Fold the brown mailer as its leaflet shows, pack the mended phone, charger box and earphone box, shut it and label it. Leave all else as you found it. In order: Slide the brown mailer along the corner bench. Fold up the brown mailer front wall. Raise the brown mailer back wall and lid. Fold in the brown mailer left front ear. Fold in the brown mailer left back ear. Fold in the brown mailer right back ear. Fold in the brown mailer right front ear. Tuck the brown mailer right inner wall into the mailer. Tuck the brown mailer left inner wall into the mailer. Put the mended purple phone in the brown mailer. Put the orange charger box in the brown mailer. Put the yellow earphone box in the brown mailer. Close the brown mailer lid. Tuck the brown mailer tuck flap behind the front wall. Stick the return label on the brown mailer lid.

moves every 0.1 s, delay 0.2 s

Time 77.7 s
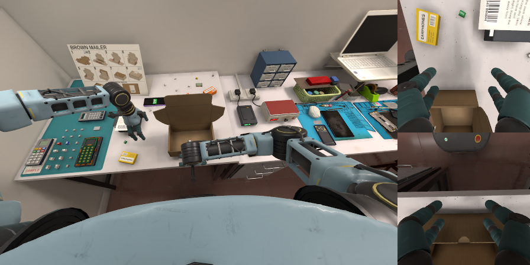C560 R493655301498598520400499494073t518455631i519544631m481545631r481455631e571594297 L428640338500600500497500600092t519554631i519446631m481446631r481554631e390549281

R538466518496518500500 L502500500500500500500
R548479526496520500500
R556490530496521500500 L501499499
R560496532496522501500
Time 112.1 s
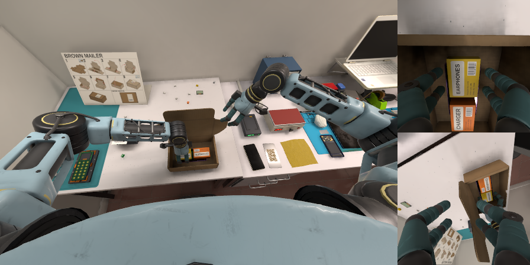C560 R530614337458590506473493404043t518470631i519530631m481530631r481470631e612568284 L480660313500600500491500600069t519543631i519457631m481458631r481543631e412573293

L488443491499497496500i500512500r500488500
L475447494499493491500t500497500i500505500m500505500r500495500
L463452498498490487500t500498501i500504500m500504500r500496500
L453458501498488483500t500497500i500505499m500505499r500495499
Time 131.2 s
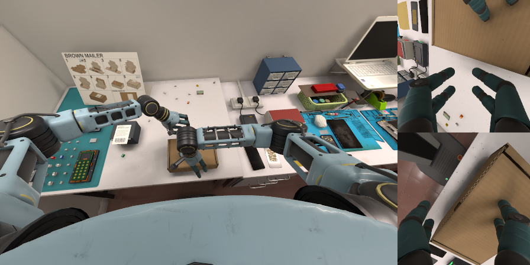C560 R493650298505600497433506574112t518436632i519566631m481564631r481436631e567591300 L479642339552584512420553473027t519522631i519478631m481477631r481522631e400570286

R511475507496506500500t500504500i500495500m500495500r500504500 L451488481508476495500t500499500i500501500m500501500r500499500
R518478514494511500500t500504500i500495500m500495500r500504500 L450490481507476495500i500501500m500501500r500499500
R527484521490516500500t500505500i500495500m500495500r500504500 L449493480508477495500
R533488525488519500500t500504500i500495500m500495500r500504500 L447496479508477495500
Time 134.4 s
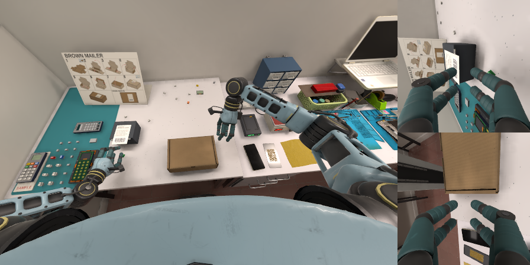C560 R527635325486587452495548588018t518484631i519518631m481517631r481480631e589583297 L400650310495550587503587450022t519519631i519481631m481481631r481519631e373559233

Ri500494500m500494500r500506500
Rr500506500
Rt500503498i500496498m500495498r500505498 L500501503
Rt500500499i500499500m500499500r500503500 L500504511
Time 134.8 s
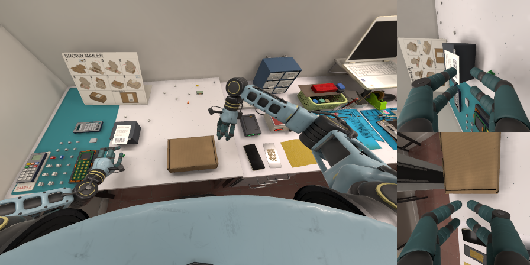C560 R527635325486587452495548588006t518490631i519512631m481512631r481486631e589584297 L400650310495550587503587450022t519519631i519481631m481481631r481519631e373559233

Rt500499500r500501500 L499507518500501500500
L499507522
L498505523
L499503522
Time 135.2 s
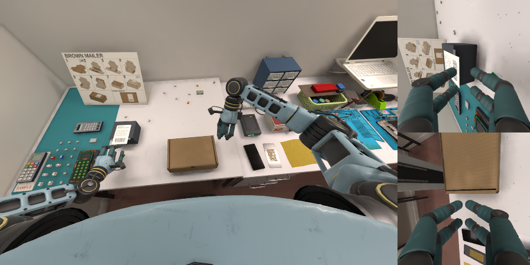C560 R527635325486587452495548588004t518490631i519511631m481510631r481490631e589584297 L400652315495550587503587450022t519519631i519481631m481481631r481519631e373562236

L499501521
L500500522e502506513
L500499519
hold
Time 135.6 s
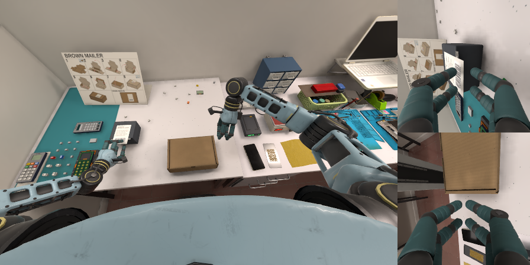C560 R527635325486587452495548588004t518490631i519511631m481510631r481490631e589583297 L399653322495550587503587450022t519519631i519481631m481481631r481519631e374564239

hold
hold
Lt500495500i500504500m500505500r500496500
hold
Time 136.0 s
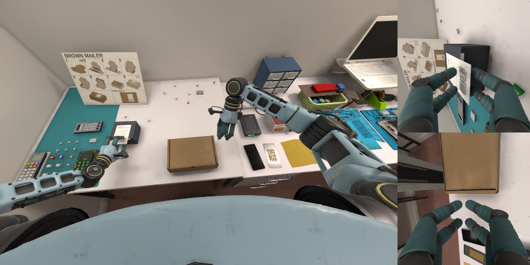C560 R527635325486587452495548588004t518490631i519511631m481510631r481490631e589583297 L399653326495550587503587450022t519519631i519481631m481481631r481519631e374565241

Lt500494500i500504500r500496500
Lt500494500i500504500m500505500r500496500
Lt500494500i500504500r500496500
Lt500494500i500504500m500505500r500496500
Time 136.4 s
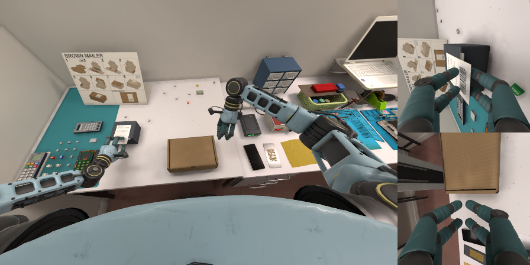C560 R527635325486587452495548588004t518490631i519511631m481510631r481490631e589584297 L399653326495550587503587450011t519512631i519485631m481486631r481515631e374565241

Lt500494500i500504500m500505500r500496500
Li500504500m500505500r500496500
Li500504500m500502500r500496500
Li500499500m500500499r500496500
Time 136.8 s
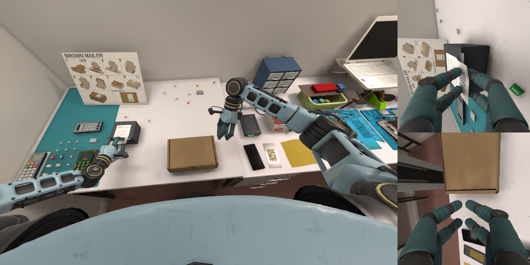C560 R527635325486587452495548588004t518490631i519511631m481510631r481490631e589584297 L399653326495550587503587450001t519506632i519489631m481491631r481511631e374565241

L501497499i500499500m500500499r500496500
L501492496t500496499i500503499m500504499r500499500
L501485493t500493497i500511496m500511496r500493497
L501477491t500490495i500517493m500516493r500488494
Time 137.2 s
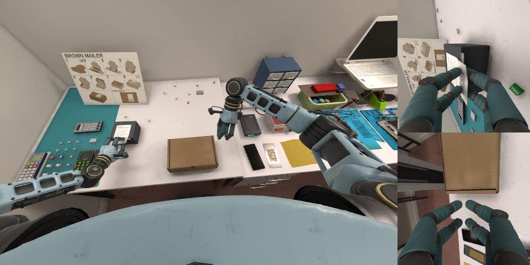C560 R527635325486587452495548588004t518490631i519511631m481510631r481490631e589584297 L399653325495550587503587450000t519505632i519488631m481490631r481507631e374565241

L501470490t500490494i500518492m500516492r500486492
L502464491r500486492
L505463492i500516492
L512464494m500514493
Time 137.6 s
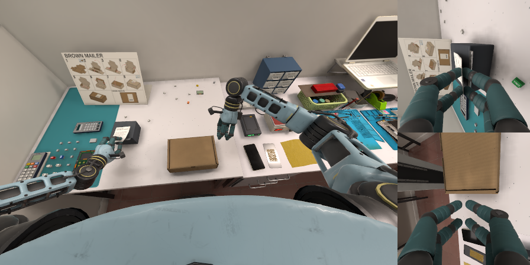C560 R527635325486587452495548588004t518490631i519511631m481510631r481490631e589584297 L399644323495550586503586450000t519503631i519492631m481494630r481506630e373558235

L522470494r500487493
L534476495
L545483496500499500500
L556489496
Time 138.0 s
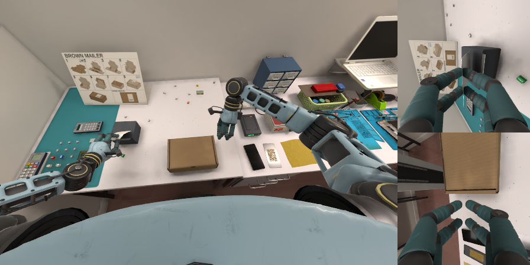C560 R527635325486587452495548588004t518490631i519511631m481510631r481490631e589584297 L405634321495550586503587450000t519503631i519492631m481494630r481505630e372553231

L563494497500499500500
L567496497
L568497497e513541544
L568497497500499500500
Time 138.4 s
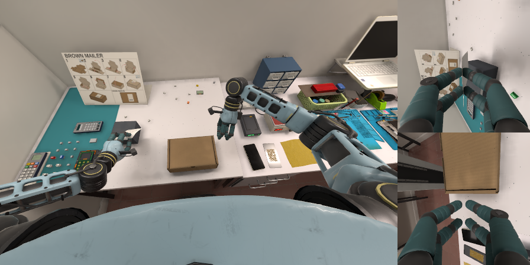C560 R527635325486587452495548588004t518490631i519511631m481510631r481490631e589584297 L421631320494550586504586450000t519503631i519492631m481494630r481505630e373558235

L568497497
L569497497500499500500
L569497496500499500500e541548548
L569497496e548546546
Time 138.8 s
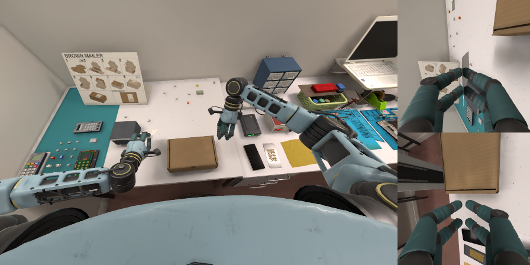C560 R527635325486587452495548588004t518490631i519511631m481510631r481490631e589583297 L443630320493550586504586450000t519503631i519492631m481494630r481505630e378572250

L568497496500499500500e554543542
L568497497e559540536
L568496497500499500500e563536531
L568496497e566531526
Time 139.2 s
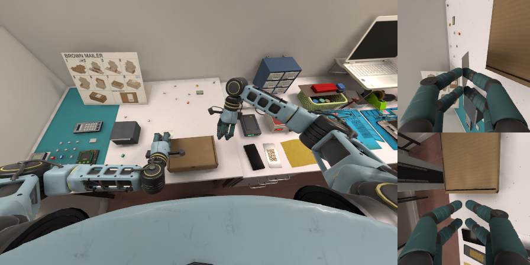C560 R527635325486587452495548588004t518490631i519511631m481510631r481490631e589583297 L468630319492550586504587450000t519503631i519492631m481494630r481505630e397591268

L564497494e564526519
L557500491500500499500e557520512
L543505485
L527511479
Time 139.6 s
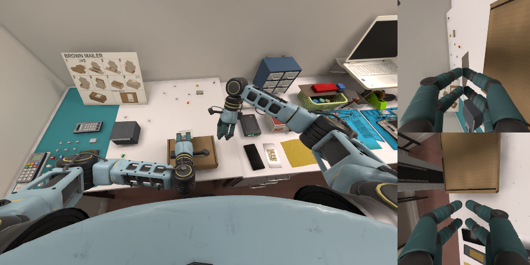C560 R527635325486587452495548588004t518490631i519511631m481510631r481490631e589583297 L489629318491550586505586450000t519503631i519492631m481494630r481505630e417601275

L513513477
L504509483
L501504491500500500500
hold
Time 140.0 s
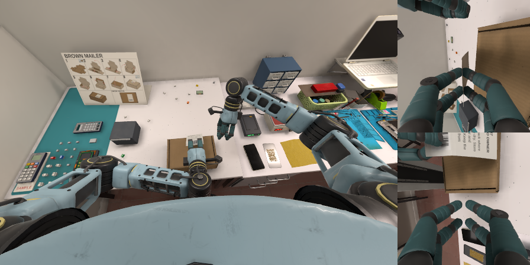C560 R527635325486587452495548588004t518490631i519511631m481510631r481490631e589583297 L496632312491550586505586450000t519503631i519492631m481494630r481505630e425604274

hold
hold
hold
hold
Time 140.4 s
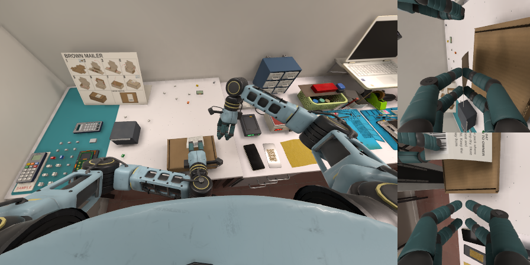C560 R527635325486587452495548588004t518490631i519511631m481510631r481490631e589583297 L496633311491550586505586450000t519503631i519492631m481494630r481505630e425605273

L498500498
hold
L498500498
Lt500491496i500516492
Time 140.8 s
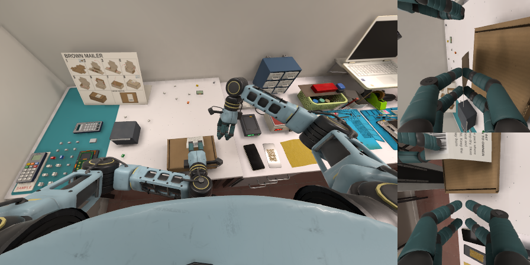C560 R527635325486587452495548588004t518490631i519511631m481510631r481490631e589583297 L496633311491550586505586450000t519503631i519492631m481494630r481505630e425605273

hold
L499500499
hold
hold
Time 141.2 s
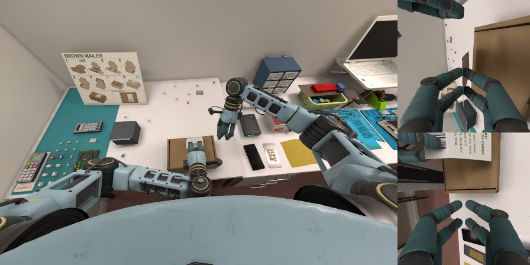C560 R527635325486587452495548588004t518490631i519511631m481510631r481490631e589583297 L495633311491550586505586450000t519503631i519492631m481494630r481505630e425605273

L500504497
L500508494
L500512492499500500500
R498500499500501499500 L500513492497500499500
R489502501495505498500 L500514492494500499500
R476504503490510496500 L500513492491500499500
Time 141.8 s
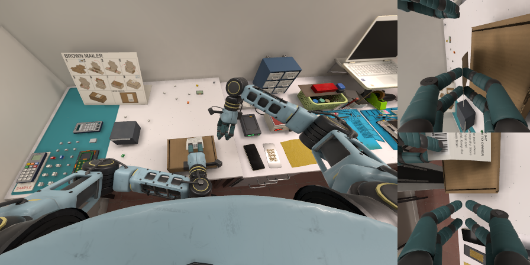C560 R527635325486587452495548588004t518490631i519511631m481510631r481490631e589584297 L496636310491551586505586450000t519503631i519492631m481494630r481505630e425606272

R466506505485514495500 L500513492488500499500e498501498
R461507506484516495500 L500513493485500498500e497500499
R460508505485516495500 L500513495482500498500
R460509502487514495500 L500513496480500498500
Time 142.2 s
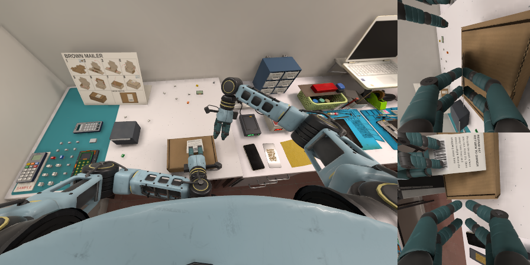C560 R520637326484581444507558581004t518490631i519511631m481510631r481490631e578585301 L496640307491559580506581441000t519503631i519492631m481494630r481505630e424606271

R460511499490510496500 L500512497479500498500
R459512497494507498500 L500512498478500498500
R458514495497504499500 L499511499478500497500
R459514494 L499509500478500497500
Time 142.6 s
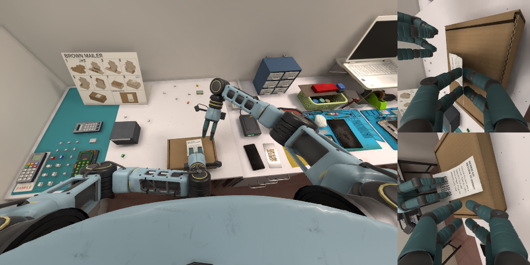C560 R509639327479573435520568571004t518490631i519511631m481510631r481490631e567586303 L496645306493574567508568427000t519503631i519492631m481494630r481505630e424607270

R470516494 L500506500484500498500
R483518495
R495520495
R500519495 L501500499499500500500t500493497i500514493m500511495r500489494
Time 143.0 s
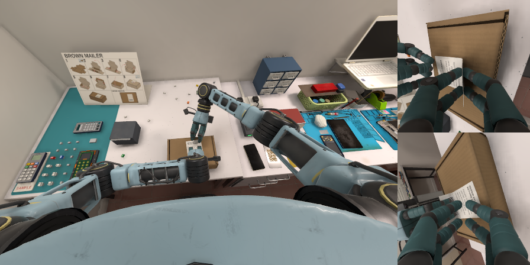C560 R495645325478571434524570567004t518490631i519511631m481510631r481490631e553587303 L496649305495588547510547412000t519503631i519492631m481494630r481505630e424607269

R501514496 Lt500497499i500505498m500504498r500496498
Lt500501500i500499500m500499500r500501500
Rm500504501 L500499499t500503500i500497500m500497500r500503500
Ri500506502m500506502 Lt500504499i500495500m500495500r500505500
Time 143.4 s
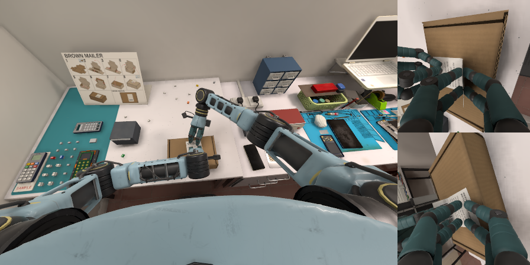C560 R494650325478572434523570568001t518490631i519507630m481507630r481490631e551588302 L496649306495589545510545411000t519504631i519492631m481494630r481506630e424607270

R500503497i500507503m500507503 Lt500512499i500491500m500490500r500511501
Ri500509504m500508503 Lt500513499i500495500m500493500r500512501
Ri500510504m500510504 Lt500511499r500512501
Ri500511505m500511504 Lt500510499i500496500m500495500r500512500
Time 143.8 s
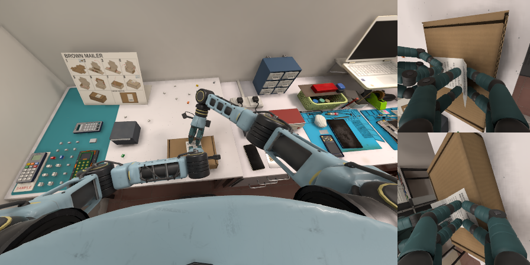C560 R494650325478572434523570568000t518490631i519504628m481505629r481490631e550588302 L496649306495589545510545411012t519513631i519485631m481486630r481513630e424607270

Ri500513505m500512504 L500497496499501499500t500511499i500494500m500494501r500513500
Ri500514505m500513505 L500497494497501499500r500512500e499498503
Ri500515505m500514505 L501496491496501499500t500508500r500511500
Ri500516505m500515505 L501496490496500499500t500501500i500505499m500505499r500499500
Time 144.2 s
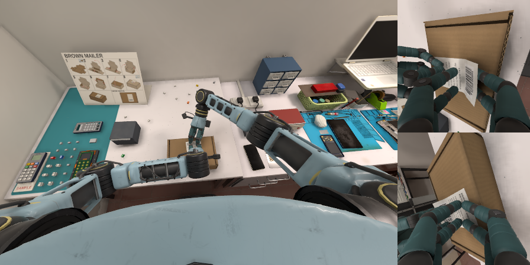C560 R494650324478572434523570568000t518490631i519504629m481505629r481490631e550588302 L496649306495589545510545411027t519524630i519480631m481481631r481523630e423607270

Ri500517506m500516505 L502496488497500500500t500493500i500512497m500512497r500489499
Ri500518506m500518506 L502496486499500500500t500487499i500517495m500517494r500482496
Ri500519506m500519506 L502495483502500501500t500489498i500514495
Ri500520505m500519505 L502497483505500501500t500501502i500489503m500489503r500506502
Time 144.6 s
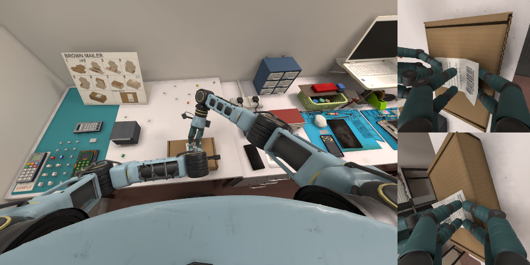C560 R494650324478572434523570568000t518490631i519505629m481505629r481490631e550588302 L496648303496591542510542410021t519523630i519486629m481486630r481519630e424607270

Ri500520505m500519505 L502497481506500501500i500485504m500483504r500515504
Ri500521505m500520505 L502496480507500501500t500505502m500484504r500517504
Ri500522505m500521505 L501497485m500493501r500514502
Rm500521505 Lm500499500r500510501
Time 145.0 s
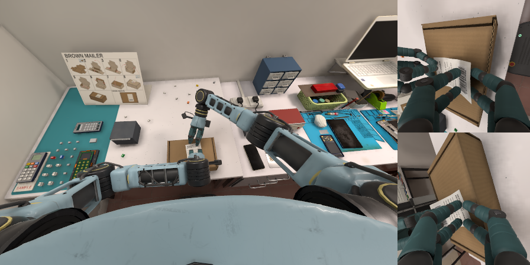C560 R494650325477572434523570568001t518490631i519507630m481507630r481490631e550588303 L497647299495588547509547412023t519521631i519482630m481481631r481518631e424608269

Ri500522505 L500499498501499500500
Ri500522505m500520505 Lr500502500
Lr500499500
Ri500523505m500521505 Lr500497500
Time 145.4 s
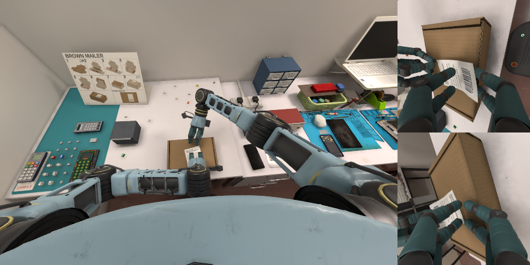C560 R494650325477572434523570568002t518490631i519508630m481509630r481490631e550588303 L497646296495587550509550414027t519522631i519479631m481477631r481529632e424608268

Lr500496499
Ri500524505 L501500500r500495499
Rm500522506 L502500501r500496499
Lr500496499
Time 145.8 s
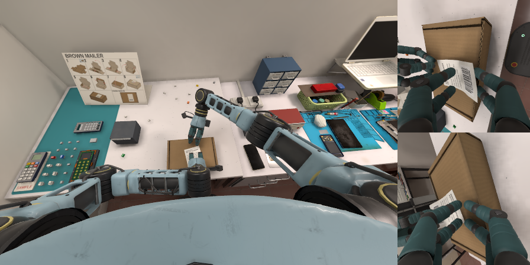C560 R494649325478572434523570568002t518490631i519508630m481509630r481490631e550588303 L497646296495587550510550414027t519522631i519479631m481478631r481526632e425608268

Ri500525506 Lr500497500
Lr500497500
Rm500522505 L500500501
Ri500525505m500522505
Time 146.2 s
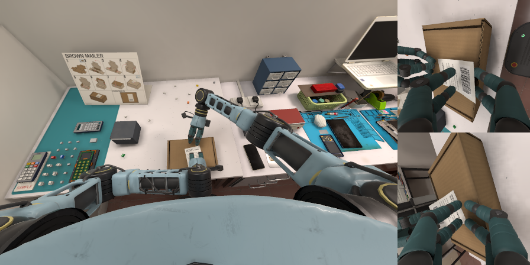C560 R494649325478572434523570568003t518490631i519509630m481509631r481490631e550588303 L497646296495587550510550414027t519522631i519479631m481478631r481522631e425608268

hold
hold
R502500501m500523505e505497501 L500500500506499501500t500495500i500504500m500505500
R502493501500501499500i500526505 L500501498512497502500r500501500
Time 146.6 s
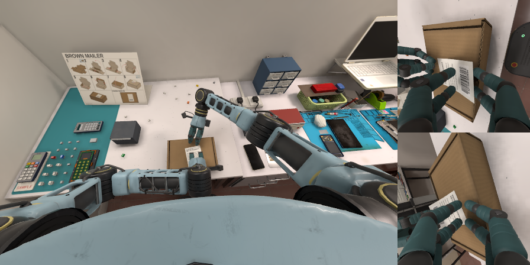C560 R494649325477572434523570568003t518490631i519509631m481509631r481490631e550588304 L497646297495587550510550414027t519522631i519479631m481478631r481521631e425608269

R502486502500502499500 L501501497517496503500t500495500i500504500m500505500
R502483503500502500500m500519503 L501501496518495503500t500499499i500502499m500503499r500496499
R501486502i500516502m500513502 L501500496519495503500t500496498i500508497m500508497r500489497e511502499
Ri500508501m500505500 L501500495519495503500t500492497i500513495m500513495r500484495e512502500
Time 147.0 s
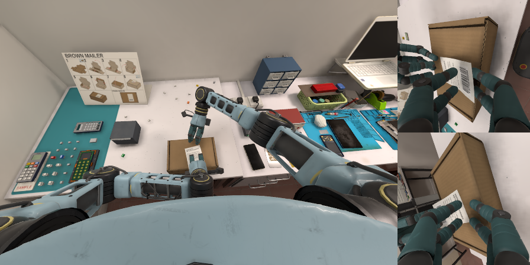C560 R494646325477572434524570568018t518490631i519523635m481524635r481490631e553587304 L497646296490578562511563423018t519517631i519483631m481483631r481521631e427609267

Ri500499500m500489498 L500500497518495502500t500492497i500512495m500512495r500487495e512502499
Ri500485497m500482496 L499501499516496502500t500493497i500510496m500510496r500489496e510505494
Ri500481496m500484496 L499502502513496502500t500495499i500507498m500507498
Ri500484496m500490497 L499502503510497502500e505506490
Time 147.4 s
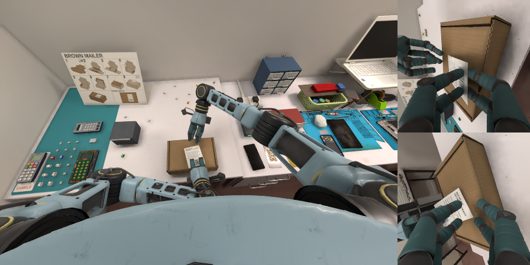C560 R494644325476572434524570567024t518490631i519529636m481524635r481490631e554586304 L497646295485565574513576436000t519509628i519494626m481493627r481507627e430610266

L499502503
Ri500495499 L499501501503499501500t500498499i500503499m500505498r500496499
L500500500t500499500i500501500m500501499r500499500
Lm500502499r500498500
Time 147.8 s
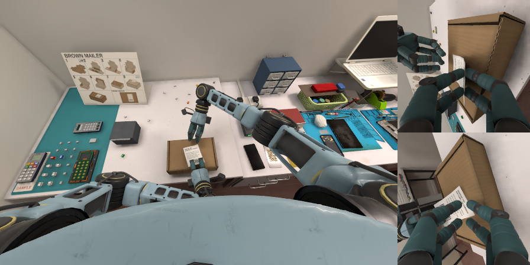C560 R494644325476572434524570567005t518490631i519511631m481511631r481490631e554586304 L497646296481556580513583445000t519508628i519495627m481494627r481507627e432612264

Rm500499500 Lt500497499i500505498m500506498r500494498
L500500499m500507497r500493497
Lt500494498i500508497m500509496r500491496
hold
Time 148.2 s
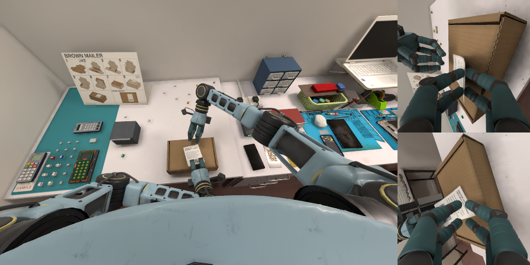C560 R494644325476572434524570567004t518490631i519510631m481510631r481490631e554586304 L497646296481556581513583445000t519508629i519495627m481494628r481507628e432612263

hold
hold
hold
hold
hold
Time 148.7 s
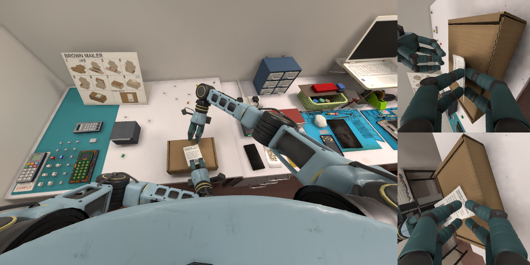C560 R494644325476572434524570567004t518490631i519510631m481510631r481490631e554586304 L497646296481556581513583445000t519507629i519495628m481494628r481506628e432612263

R500499498 L499500498
hold
Lr500492497
L500500499
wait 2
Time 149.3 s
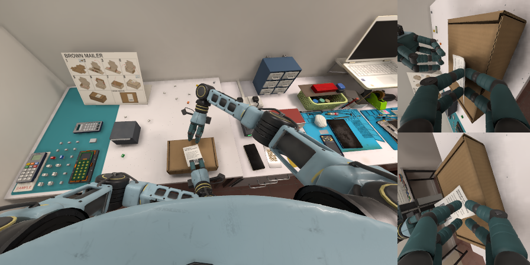C560 R494643325476572434524570567004t518490631i519510631m481510631r481490631e555586304 L497646296481556581513583445000t519507629i519495628m481494628r481506628e432612263

R500497497 L500495501500503500500i500508496r500492496
R500494495 L500491503500506500500e490498500
R500494495 L499488504500508500500e486497499
R500496496 L499489505500509500500e484498498
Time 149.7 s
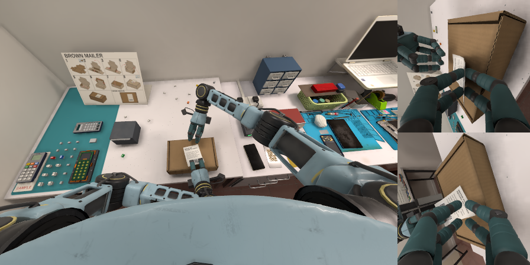C560 R494643325476572434524570567004t518490631i519510631m481510631r481490631e555586304 L497646296481556581513583445000t519507629i519495628m481494628r481506628e432612263

L499492505501509500500t500495498
L499497505501508500500
L499502504501507500500
L499507504500506500500
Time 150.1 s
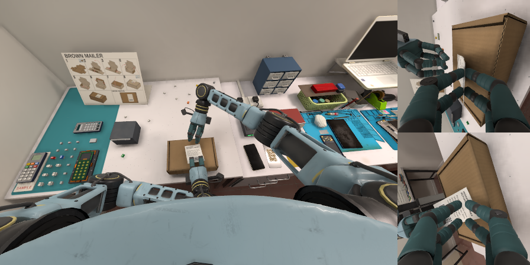C560 R494642324476572434524570568004t518490631i519510631m481510631r481490631e556587303 L497643298490556582507583444000t519507629i519495628m481494628r481506628e426611264

L499510503500506500500
L499511503500506500500
L500508502
L500504501
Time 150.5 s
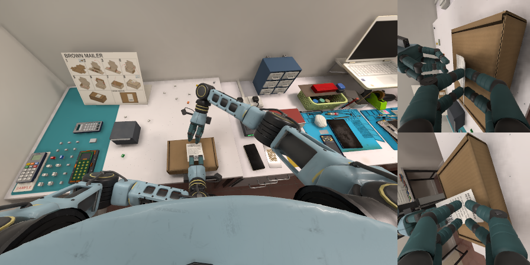C560 R494642324476572434524570567004t518490631i519510631m481510631r481490631e556587303 L497645300496556583503583444000t519507629i519495628m481494628r481506628e423609264

hold
hold
hold
R501505496 L500501499496500500500
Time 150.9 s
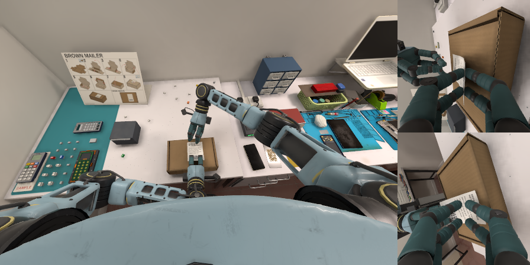C560 R494642324476572434524570567004t518490631i519510631m481510631r481490631e556587303 L497646300498556583501583444000t519507629i519495628m481494628r481506628e422609264

R501511494 L500502499491500500500
R501516492 L500503499488500500500
R501517492 L500503500487499500500
R501517493 L500502499491499500500
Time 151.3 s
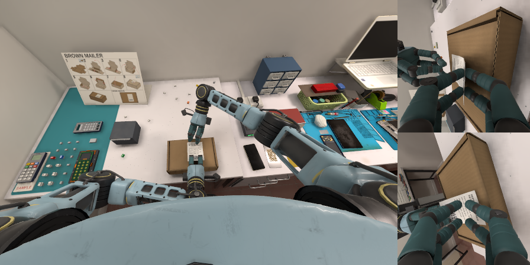C560 R494644323476572434524570567004t518490631i519510631m481510631r481490631e556588303 L497647300498560580501580440000t519507629i519495628m481494628r481506628e422609264

R501515495 L500501499
R500511497 L500500499498500500500
R500505497i500502500 Lr500491496
R500496495i500505501 Lm500508497
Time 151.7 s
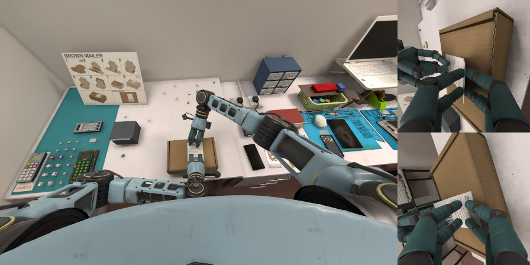C560 R494649321476572434524570567001t518490631i519507630m481509631r481490631e556590302 L497648300498568573502573432000t519507629i519495628m481494628r481506628e422609264

R500488492i500507502m500504501
R501487485i500507502m500505501
R502491480i500503501m500502500 Lm500508496
R502500481i500500501
